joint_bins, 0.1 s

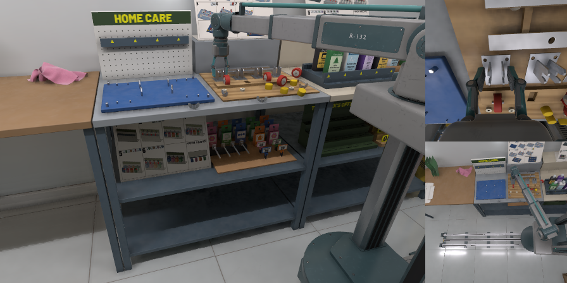R joints 67 88 166 190 0 -88 22, 371 -749 839, 0 1 -100, -100 -2 0, 45. Torso joints 605. Base. Camera 744 518 1202, -23 -84 -49, -97 25 1

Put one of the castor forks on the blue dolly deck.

128 128 128 128 128 128 128 14 128 128 128 128
